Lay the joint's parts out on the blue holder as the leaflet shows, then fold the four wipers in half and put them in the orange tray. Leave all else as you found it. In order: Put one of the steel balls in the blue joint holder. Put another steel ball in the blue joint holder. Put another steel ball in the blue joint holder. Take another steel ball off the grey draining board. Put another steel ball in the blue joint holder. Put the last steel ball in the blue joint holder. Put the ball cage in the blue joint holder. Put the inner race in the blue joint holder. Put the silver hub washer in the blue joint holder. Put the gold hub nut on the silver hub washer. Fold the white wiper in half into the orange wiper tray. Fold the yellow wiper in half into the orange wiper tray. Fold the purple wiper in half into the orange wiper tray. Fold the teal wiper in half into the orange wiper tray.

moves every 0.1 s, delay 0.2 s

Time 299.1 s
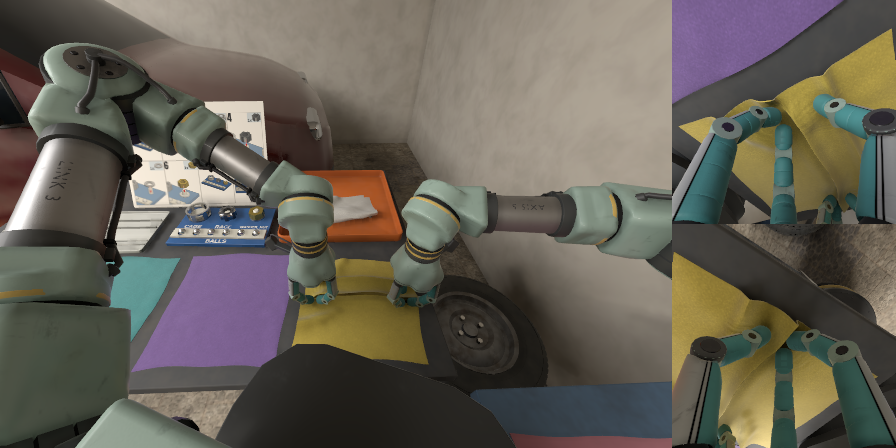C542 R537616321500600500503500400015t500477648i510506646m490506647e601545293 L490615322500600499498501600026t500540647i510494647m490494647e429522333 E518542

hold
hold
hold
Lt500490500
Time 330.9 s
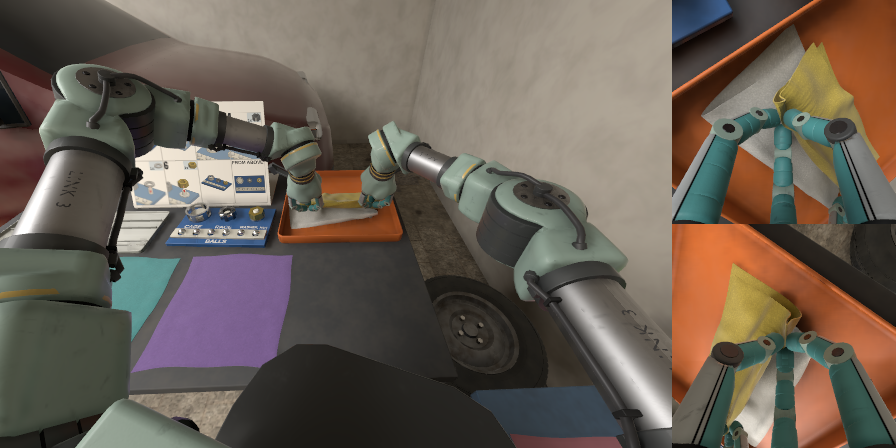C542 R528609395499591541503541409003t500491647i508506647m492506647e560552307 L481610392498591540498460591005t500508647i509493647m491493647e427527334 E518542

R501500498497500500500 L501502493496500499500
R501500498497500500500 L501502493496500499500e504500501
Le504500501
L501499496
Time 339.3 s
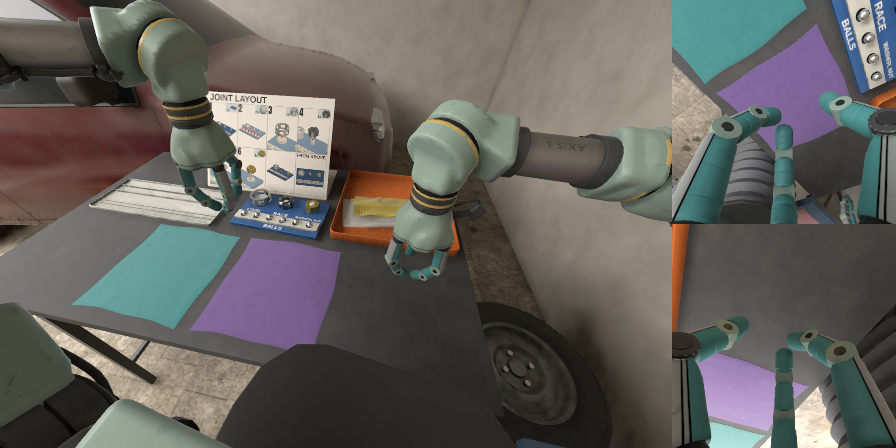C542 R527590325500600500478500403030t500455647i510506647m490506647e594533298 L440570345500600500522500597030t500545647i510494647m490494647e386508304 E518542

hold
hold
B500500501
L498498499
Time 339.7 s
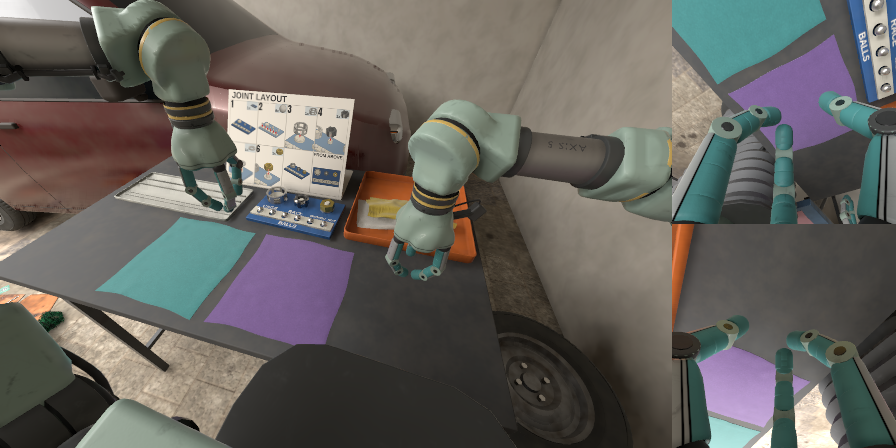C542 R535591320500600500474500403030t500455647i510506647m490506647e599535293 L448571343500600500526501597030t500545647i510494647m490494647e391509302 E518542

L496498499501499499500
L494497499501498499500
L492496500502497499500
L489495500502497499500e494500493
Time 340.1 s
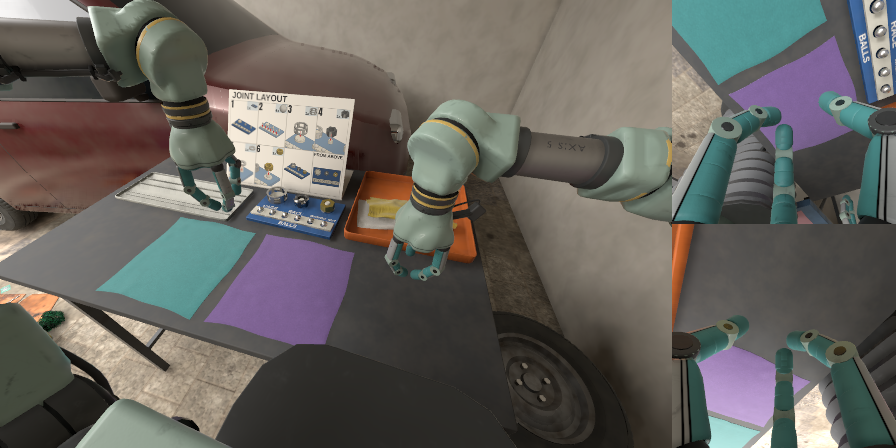C542 R534591320500600500474500403030t500455647i510506647m490506647e599535293 L447571343500600500525500597030t500545647i510494647m490494647e390509302 E518542

L486494501502496498500e491501490
L484494500503495497500e489502487
L481494500503494497500e487505486
L479494500503494496500e485506484
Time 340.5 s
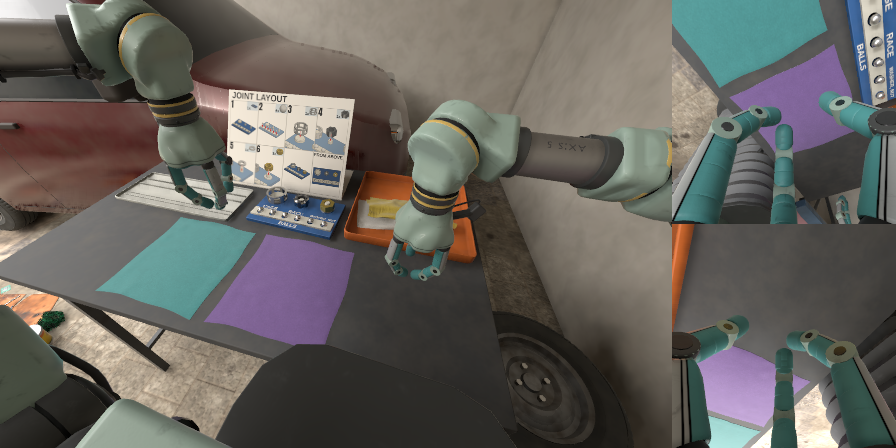C542 R534591320500600500474500403030t500455647i510506647m490506647e599535293 L443570344502600502521498598030t500545647i510494647m490494647e388510299 E518542

L477495500503493496500e484507483
L476495500503493495500e482510482
L476497500504493494500e481514482
L476498499504493493500e480517481
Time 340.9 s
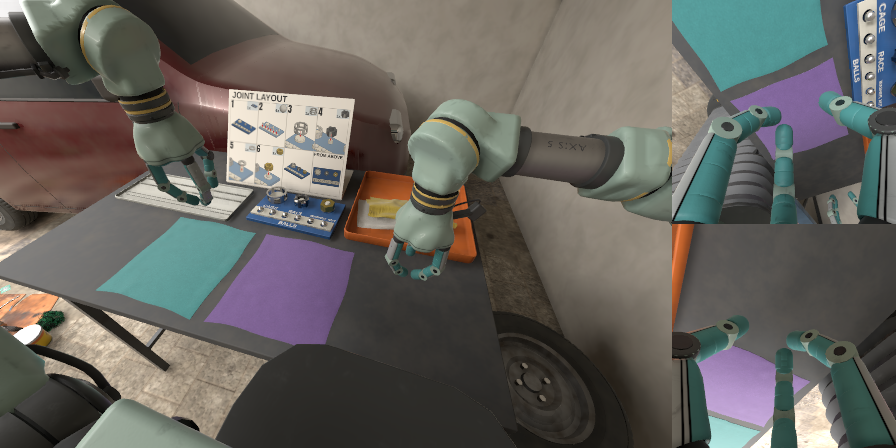C542 R534591320500600500474500403030t500455647i510506647m490506647e599535293 L437569345506600505515494599030t500545647i510494647m490494647e382512293 E518542

L476500499504493493500e481519481
L477502499503493492500e481522482
L479505499503494491500e482525484
L482507500503495490500e483528486
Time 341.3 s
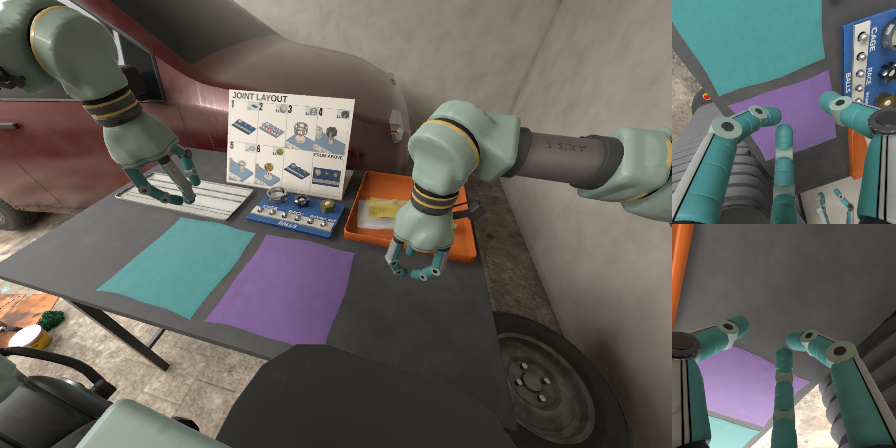C542 R534591320500600500474500403030t500455647i510506647m490506647e599535293 L428569345514598511505488599030t500545647i510494647m490494647e375518286 E518542

L486509500503496490500e484531488
L490511501503496490500e486534491
L495512502503497489500e489536496
L500513504502499489500
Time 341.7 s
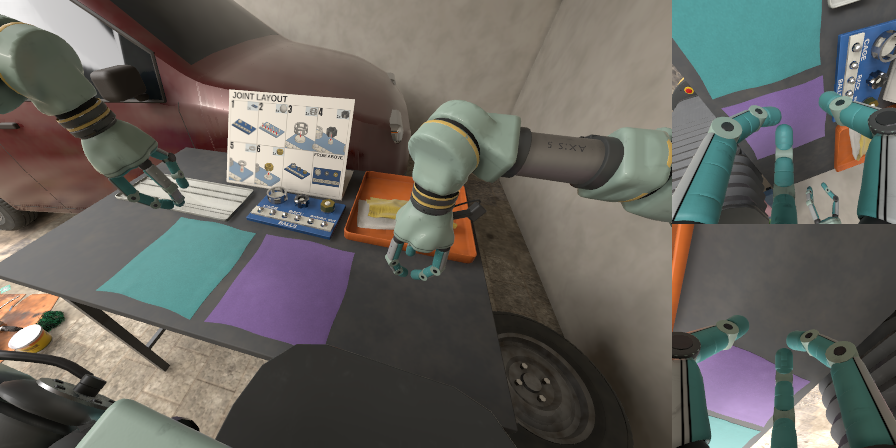C542 R534591320500600500474500403030t500455647i510506647m490506647e599535293 L422571346525596515497485599030t500545647i510494647m490494647e369527281 E518542

L506514506502501489500
L511514506502502489500e497537508
L515515505501503490500e499538512
L518516502498503492500e503537514
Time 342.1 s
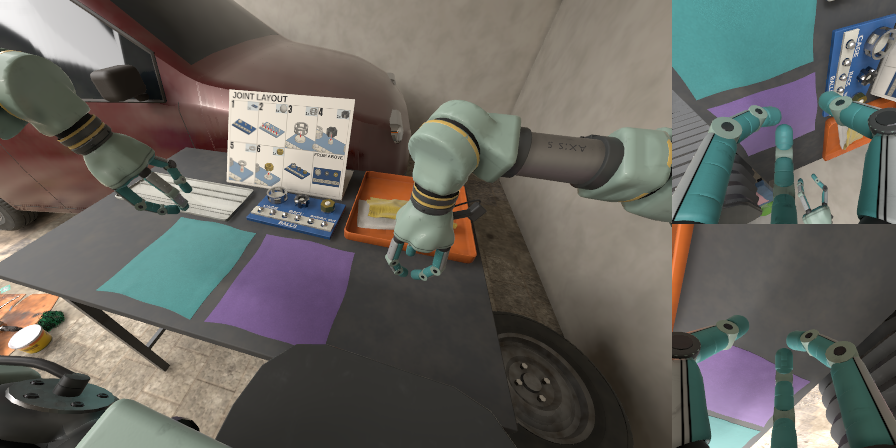C542 R534591320500600500474500403030t500455647i510506647m490506647e599535293 L423576348537591518494483598030t500545647i510494647m490494647e366540280 E518542

L521517499496504494500e506533518
Re499500500 L524516498495504495500e508528521
L527513498495506496500e509524525
L530511498495507497500e512521527
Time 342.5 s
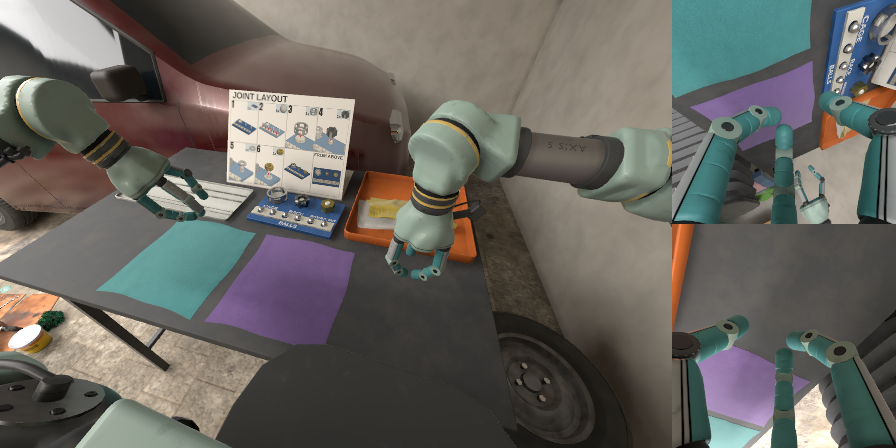C542 R534591320500600500474500403030t500455647i510506647m490506647e599535293 L429582349546588515496486599030t500545647i510494647m490494647e366551284 E518542

L533507499495508499500e515517531
L533505499495508501500e517511532
L533502499496508502500e519504533
L531500498497508504500e519500531
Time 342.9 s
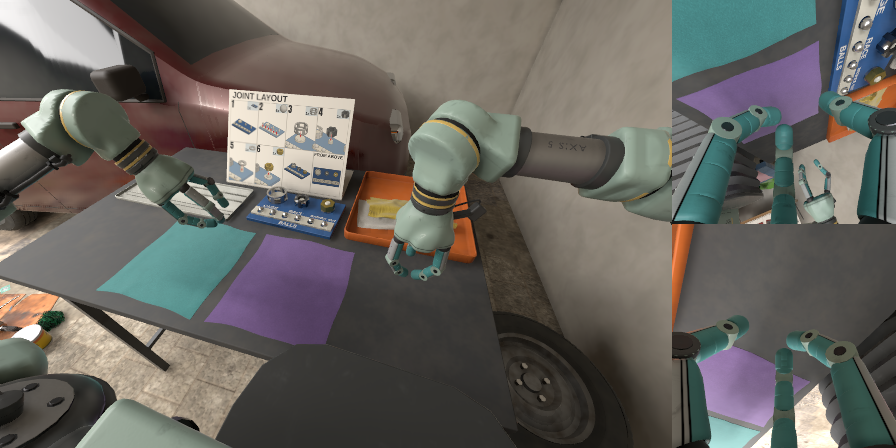C542 R534591320500600500474500403030t500455647i510506647m490506647e599534293 L439586349549587506503492600030t500545647i510494647m490494647e369558291 E518542

L529499497497508505500e520495531
L527497497498508506500e520492529
L525495498499508508500e520488528
Re499500501 L522493498499507509500e521484526
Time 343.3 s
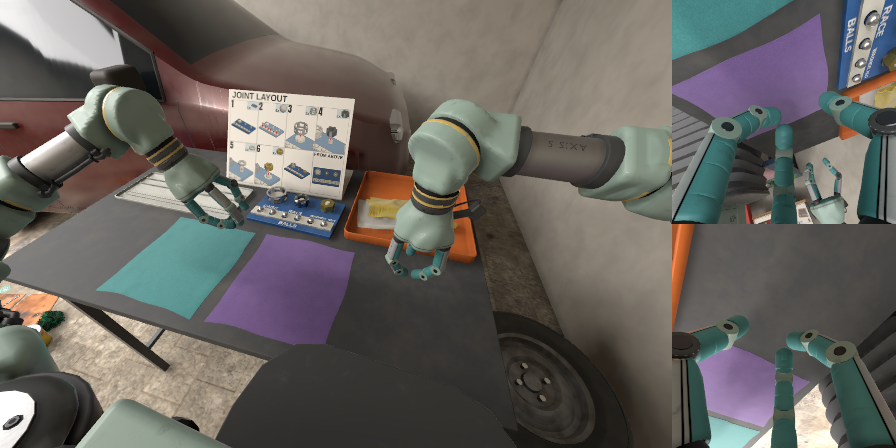C542 R534591320500600500474500403030t500455647i510506647m490506647e599534292 L447586348546589498512496599030t500545647i510494647m490494647e375558301 E518542

L519492498500507510500e520481523
L516492498500506510500e520478521
L514490498501505510500e518478518
L511489498502504511500e518476516
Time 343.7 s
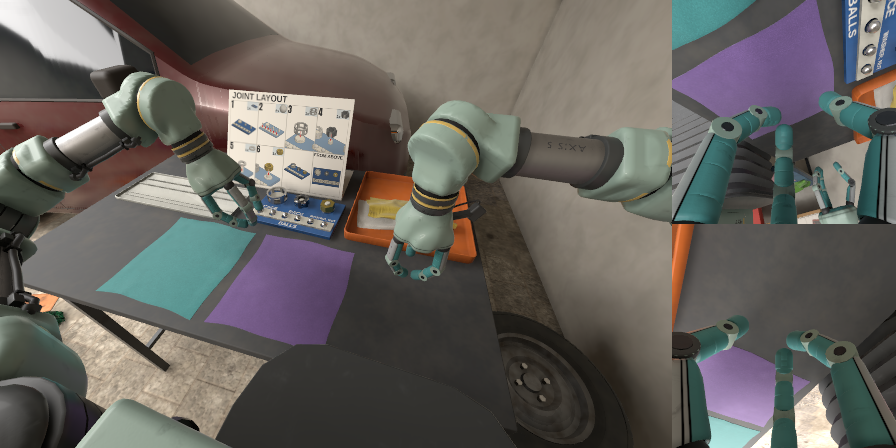C542 R534592320500600500474500403030t500455647i510506647m490506647e599535292 L455585348537593493521499598030t500545647i510494647m490494647e382554309 E518542

L508488499502503511500e516476513
L506488499502502511500e516473511
L504488499502502511500e515474509
L502487499503501510500e514474507
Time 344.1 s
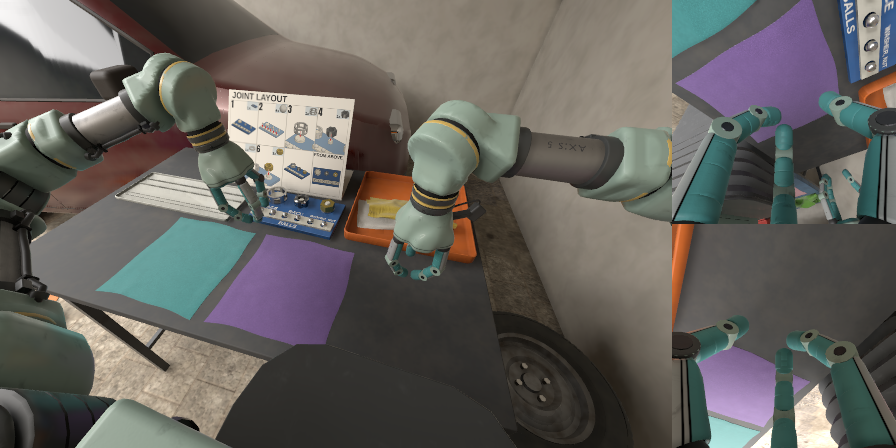C542 R533594323500600500475500403030t500455647i510506647m490506647e598537295 L457585350524597493526500597030t500545647i510494647m490494647e386548317 E518542

L500487499503500510500e512476505
L499488499503500509500e511479504
L498489499503500508500e511480503
L498490500502500507500e509483502
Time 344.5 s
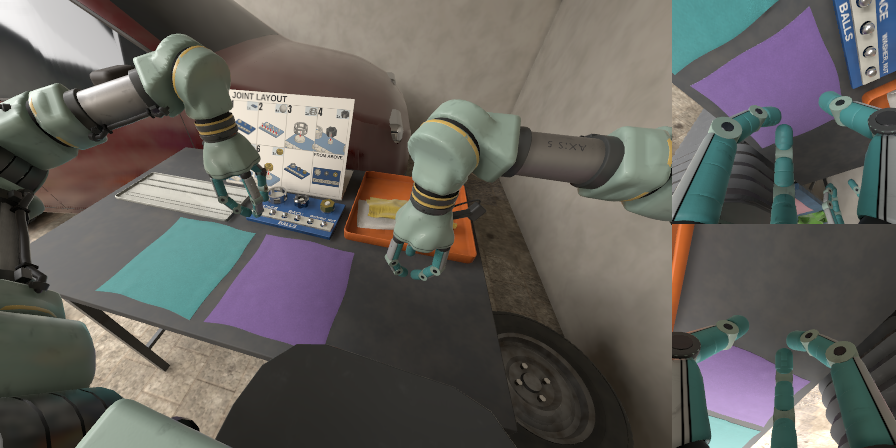C542 R533594323500600500475500403030t500455647i510506647m490506647e598537295 L457581350512599496527501596030t500545647i510494647m490494647e390540319 E518542

L498490500502499506500e508483501
L498491500502499506500e507486501
L499492499502499505500e506489501
L499494499e505492501
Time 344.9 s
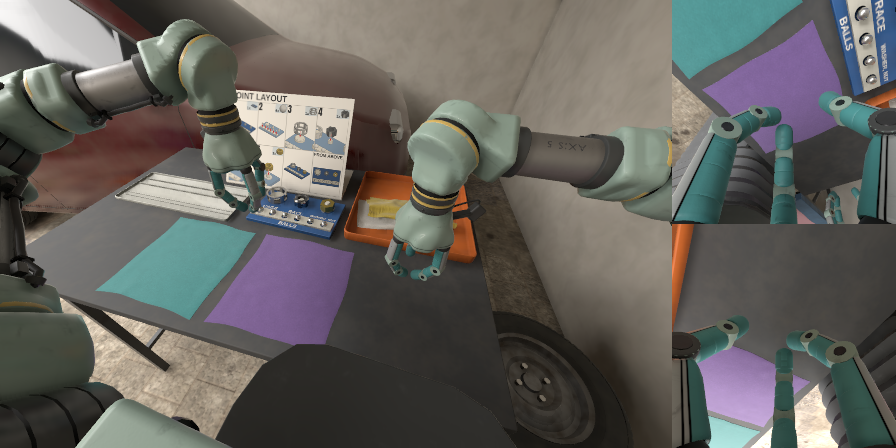C542 R533594323500600500475500403030t500455647i510506647m490506647e598537295 L456578351504600498526501597030t500545647i510494647m490494647e393533319 E518542

L499495499501500502500
hold
hold
L501499498
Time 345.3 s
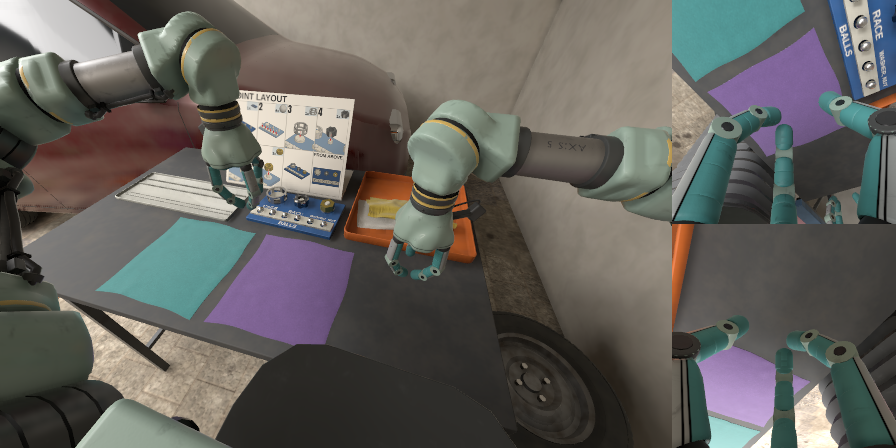C542 R533594323500600500475500403030t500455647i510506647m490506647e598537295 L455577351500600500526500597030t500545647i510494647m490494647e394530319 E518542

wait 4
Li504497500m503502500
Li507496499m515508491
Li507496499m515509490
Li507496499
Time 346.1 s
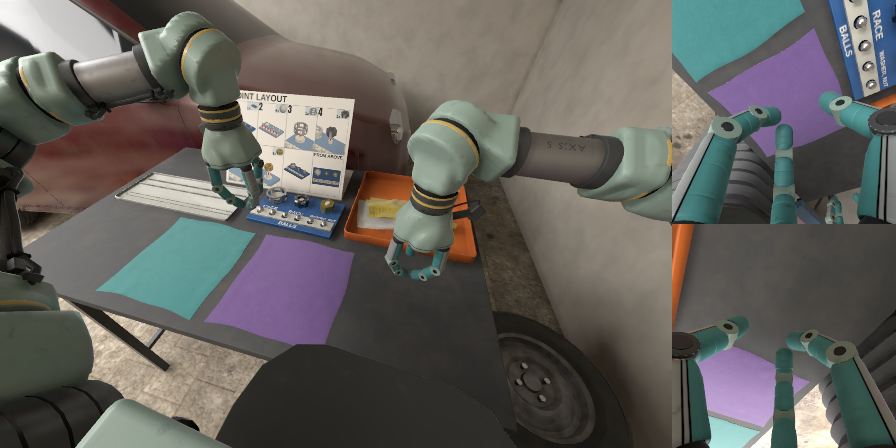C542 R533594323500600500475500403030t500455647i510506647m490506647e598537295 L455577351500600500526500597030t500545647i511494647m490495647e394530319 E518542

Li509495500m507504493
Li510494501m505502494
Li511494501m504502494
Li508495500m503502494
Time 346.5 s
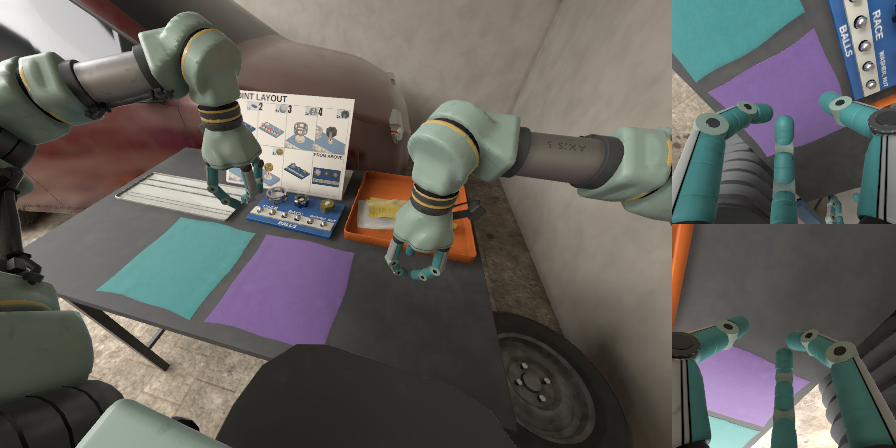C542 R533594323500600500475500403030t500455647i510506647m490506647e598537295 L455577351500600500526500597031t500545647i518490646m504503638e394530319 E518542

Lm502502494
Lm502501494
hold
Lm501500498
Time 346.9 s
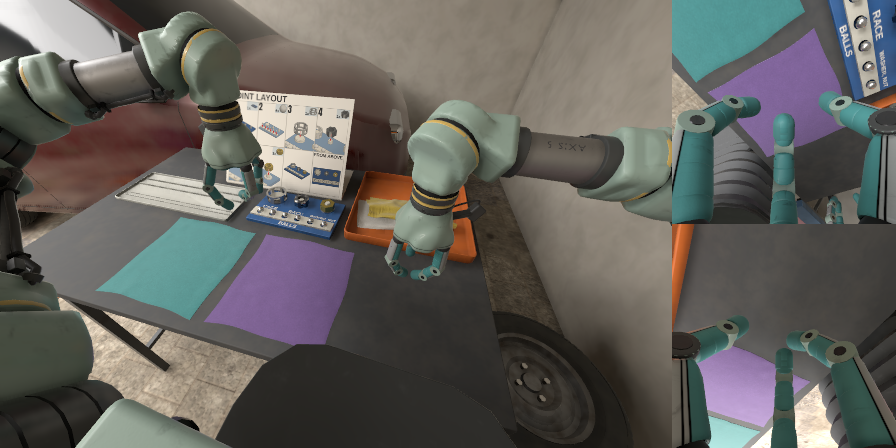C542 R533594323500600500475500403030t500455647i510506647m490506647e598537295 L455577351500600500526500597044t500545647i530483646m510506629e394530319 E518542

hold
hold
L507499501501500500500
L515501504
L527503508503500499500t500499500
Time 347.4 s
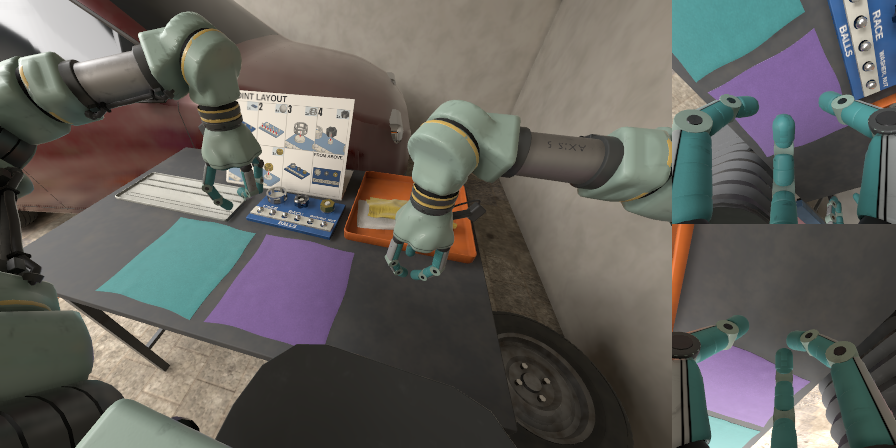C542 R533594323500600500475500403030t500455647i510506647m490506647e598537295 L455577351500600500526500597046t500545647i531482646m511506625e394530319 E518542

L536505511504500499500
L544506513505499499500
L549508515505500499500
L553508516506500498500
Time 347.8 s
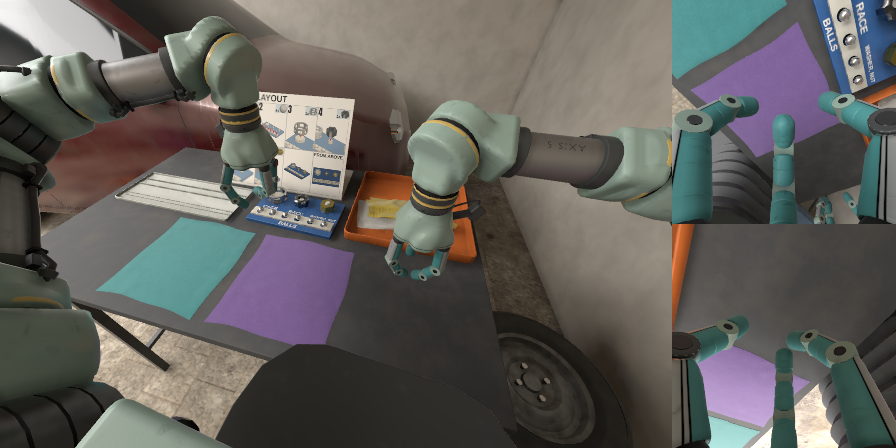C542 R534591320500600500474500403030t500455647i510506647m490506647e599534292 L463575351501600502526498596046t500544646i531482646m511506625e400527320 E518542

L554509517506500498500
L554508517506500498500
L554508517506500498500
L554508517507500498500
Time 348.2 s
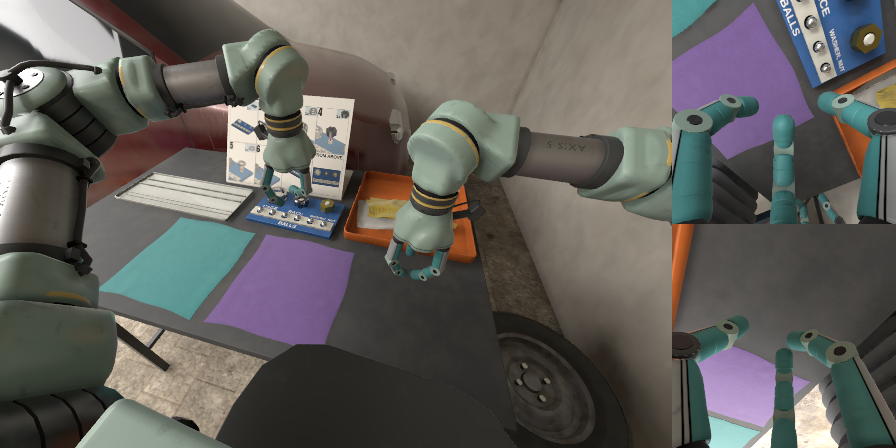C542 R533594323500600500475500403030t500455647i510506647m490506647e598537295 L481581360502600509525491596045t500544646i531482646m511506625e412530330 E518542

L554509517507500498500
L553509518507500498500
L550510520507500498500
L544512527508500498500
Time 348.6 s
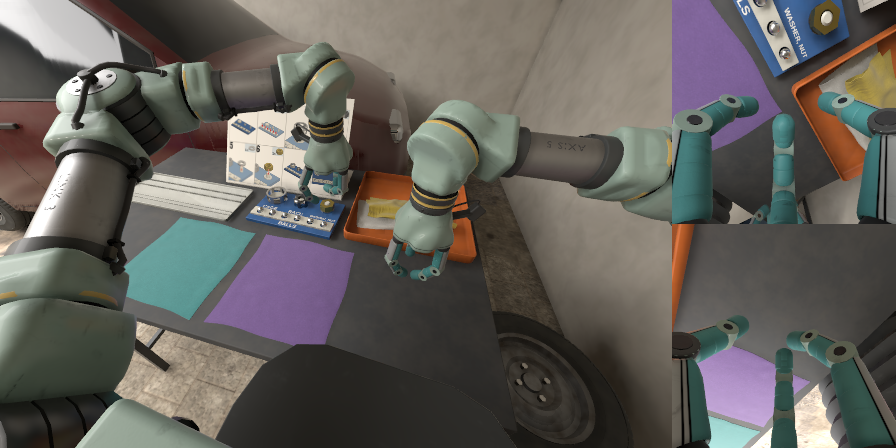C542 R533594323500600500475500403030t500455647i510506647m490506647e598537295 L497584366504599515525484596045t500544646i531482646m511506625e427531336 E518542

L538515533509500497500
L534517539511500497500
L531518541511500497500
L531518542512500497500
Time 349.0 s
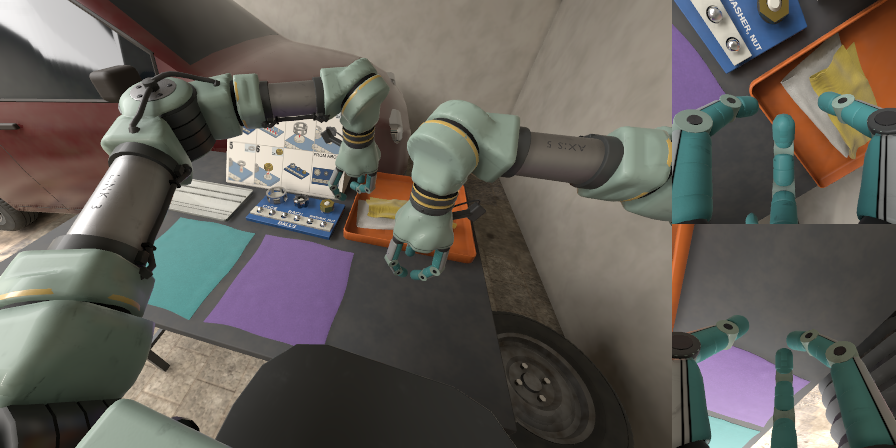C542 R533594323500600500475500403030t500455647i510506647m490506647e597537295 L514589377506597524525475594045t500544646i531482646m511506625e442534340 E518542

L530518543512500497500
L530519543512500497500
L529519541511500497500
L524522536509500497500
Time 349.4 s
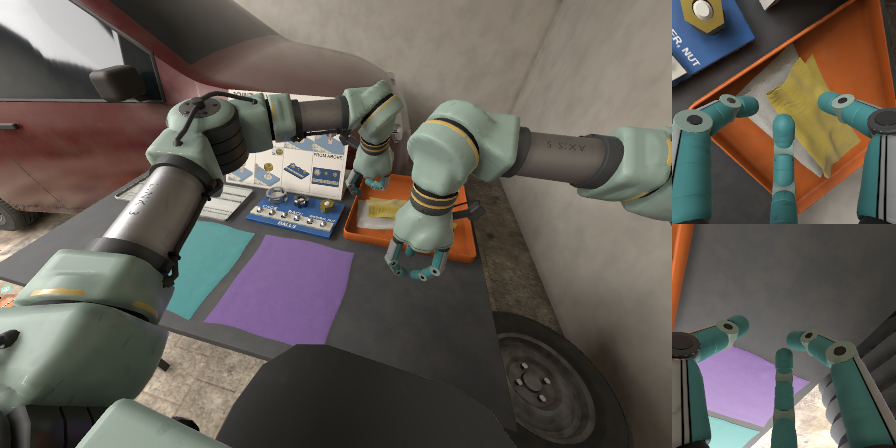C542 R533594323500600500475500403030t500455647i510506647m490506647e597537295 L524596392509593536524462590045t500544646i531482646m511506625e453540341 E518542

L519524531506500498500
L512523523
L508520516
L504512508
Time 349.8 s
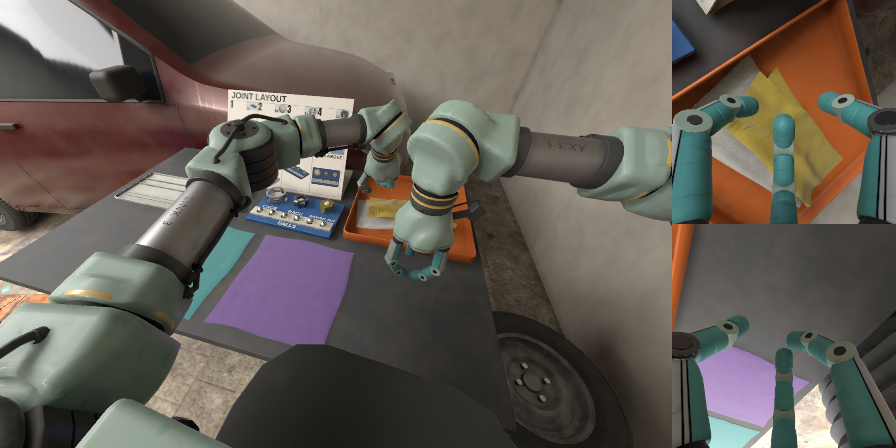C542 R533594322500600500475500403030t500455647i510506647m490506647e597537295 L531602403511589544523454586045t500544646i531482646m511506625e463548341 E518542

hold
hold
L499499499
hold
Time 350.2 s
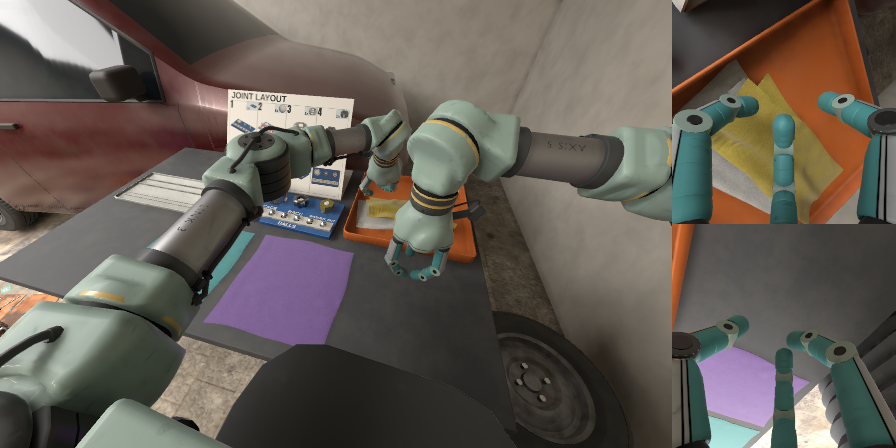C542 R533594322500600500475500403030t500455647i510506647m490506647e597537295 L534608407512588545522453586045t500544646i531482646m511506625e468553341 E518542

hold
hold
hold
L499498498
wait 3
L500505500
L501511502
L502516502
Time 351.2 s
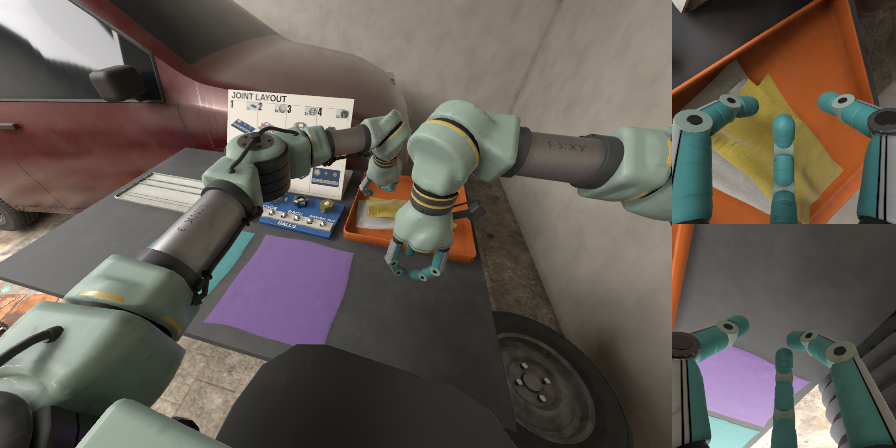C542 R533594322500600500475500403030t500455647i510506647m490506647e597537295 L534608408512588545522453586045t500544646i531482646m511506625e468553341 E518542

L502516501
L501513500
L500509500
L501504501
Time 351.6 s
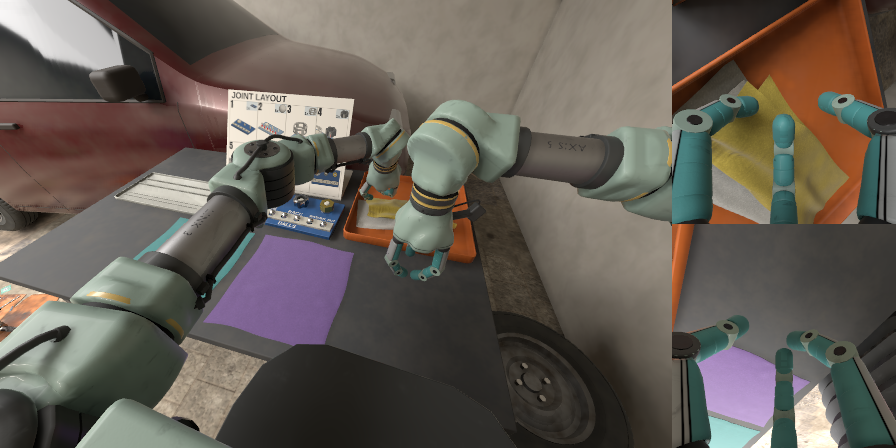C542 R533594322500600500475500403030t500455647i510506647m490506647e597537295 L534613409512589545522454586045t500544646i531482646m511506625e470556340 E518542

L502502503
L503500504
L502500505
L501499503
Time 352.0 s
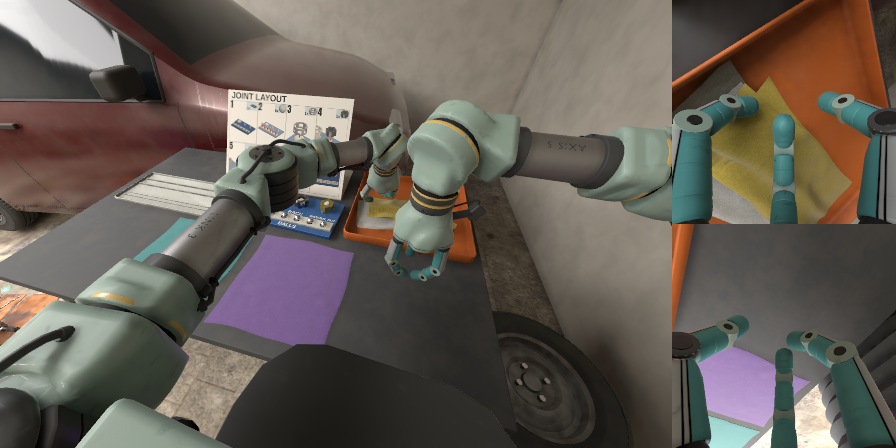C542 R533594322500600500475500403030t500455647i510506647m490506647e597537295 L535615410512588545522453586045t500544646i531482646m511506625e471558340 E518542

hold
hold
hold
L499498496
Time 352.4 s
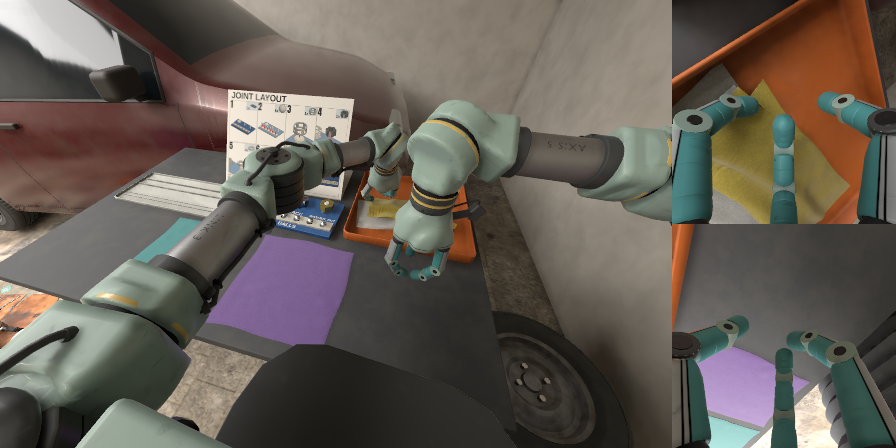C542 R533594322500600500475500403030t500455647i510506647m490506647e597537295 L535616411512588545522453586045t500544646i531482646m511506625e474558339 E518542

L498499494
L498500494
L499501496
L500501500
L501500503
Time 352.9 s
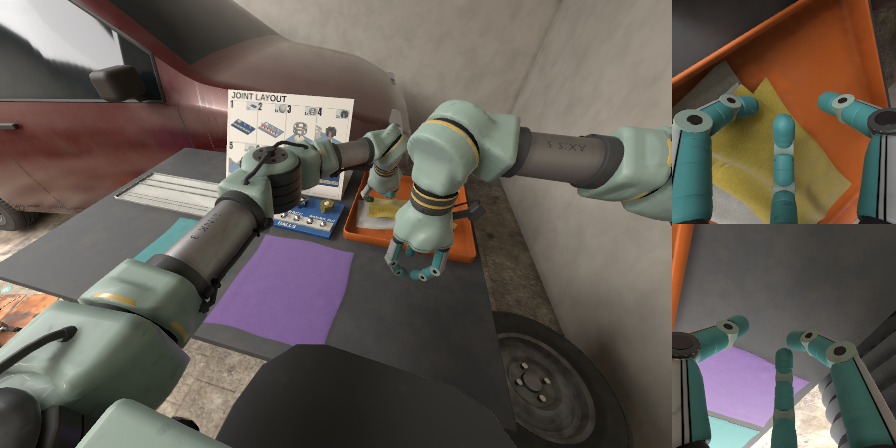C542 R533594322500600500475500403030t500455647i510506647m490506647e597537295 L535616410512588545522453586045t500544646i531482646m511506625e473558340 E518542

L502499504
L503498504
hold
hold
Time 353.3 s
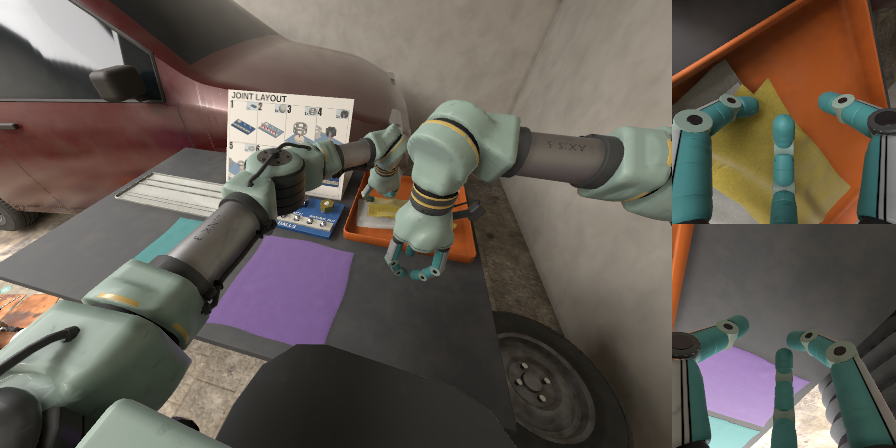C542 R533594322500600500475500403030t500455647i510506647m490506647e597537295 L536616411512588545522453586045t500544646i530482646m511506625e474559339 E518542

L499499499
hold
Lt500499500
hold
L499496498
L499493498
L499486498
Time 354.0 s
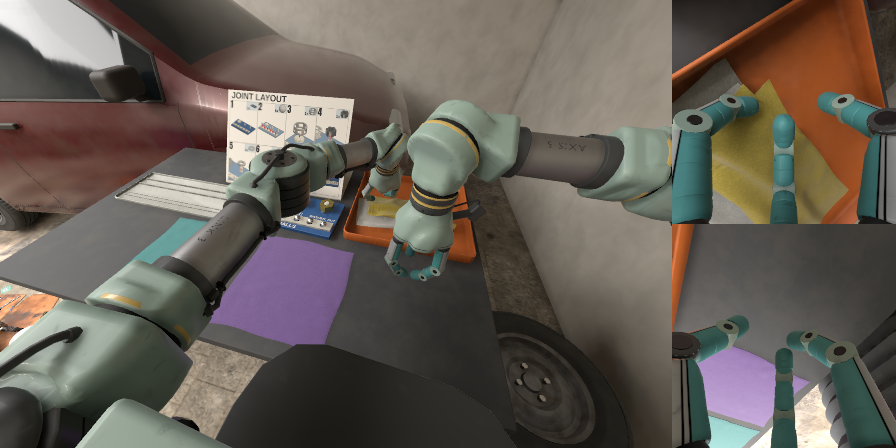C542 R533594322500600500475500403030t500455647i510506647m490506647e597537295 L536616412512588545522453586045t500543647i530482646m511506625e476559339 E518542

L499480497
L499475495
L498472492
L498475492
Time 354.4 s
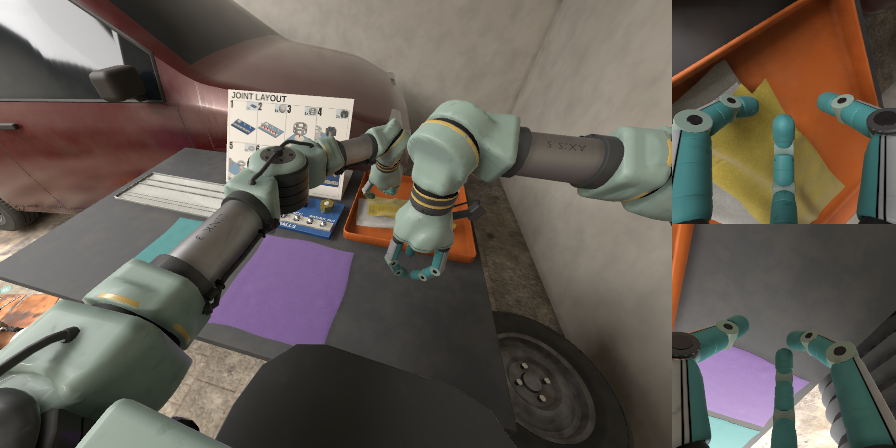C542 R533594322500600500475500403030t500455647i510506647m490506647e597537295 L536614412512588545522453586045t500543647i530482646m511506625e476557339 E518542

L498483494
hold
hold
hold
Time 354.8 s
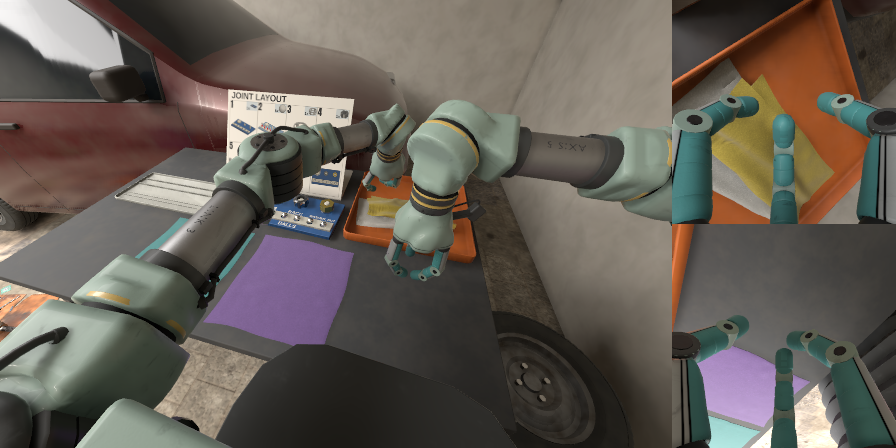C542 R533594322500600500475500403030t500455647i510506647m490506647e597537295 L536606410512588545522453585045t500543647i530482646m511506625e474552339 E518542

Lt500504500i491505501m495497508
Li493504503m487493512
Li493504502m487493511
Li492505501m488493509
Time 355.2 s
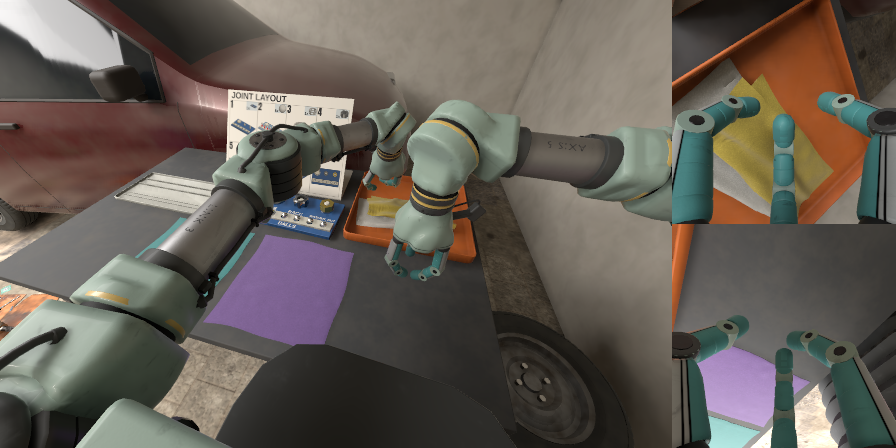C542 R533594322500600500475500403030t500455647i510506647m490506647e597537295 L536605410512588545522453586042t500545647i527484647m509505629e473552339 E518542

Li490506500m493496507
Lt500502500i490506498m495497505
Li491505498m496498505
Lm496498504
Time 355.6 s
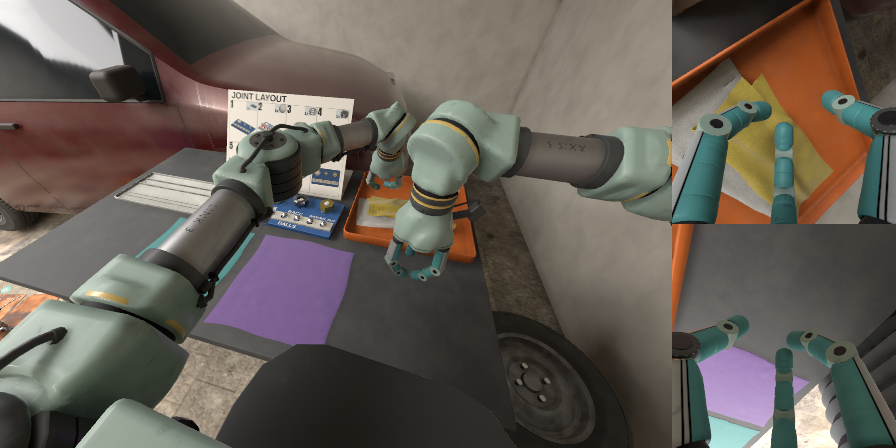C542 R533594322500600500475500403030t500455647i510506647m490506647e597537295 L536605410512588545522453586033t500547647i518490649m495497641e473552339 E518542

Lm496498504
hold
hold
R498499499 L496496495
R496499499 L492492491499500500500
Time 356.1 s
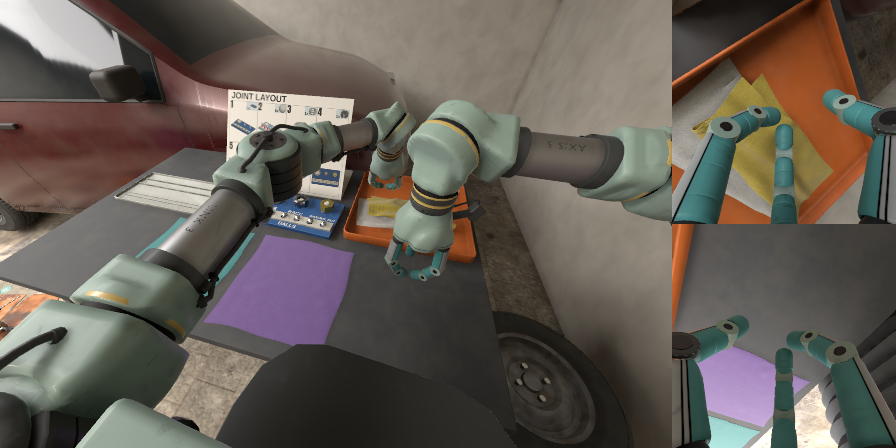C542 R533594322500600500475500403030t500455647i510506647m490506647e597537295 L536605410512588545522453586032t500549647i511494647m490495646e473552339 E518542

R493499499 L486487485497500501500
R491500499 L482483480496500501500
R489500499 L477479474495500501500
R488500499 L473477470493500502500
